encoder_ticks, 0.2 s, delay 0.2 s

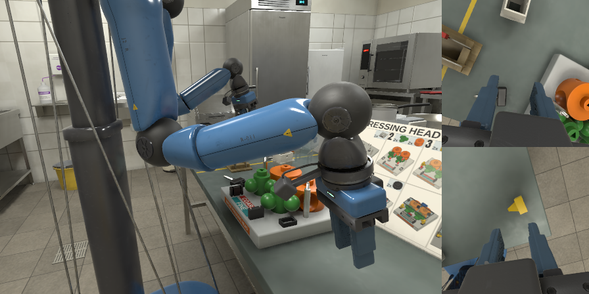R joints 32 0 110 9 -100 -38, 425 -392 937, 22 4 -98, 14 -99 -1, 34. L joints 10 -17 139 -1 -102 23, 368 269 1012, 33 7 -94, 52 -84 12, 44. Torso joints 781. Base. Camera 214 -726 1208, 3 96 -28, 100 -4 -3
2411,2050,3296,2145,908,1621,34,2161,1853,3628,2040,886,2306,44,781,0,0,2048

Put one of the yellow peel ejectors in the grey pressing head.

2427,2084,3211,2159,934,1462,34,2287,1912,3621,2048,836,2319,44,781,0,0,2048
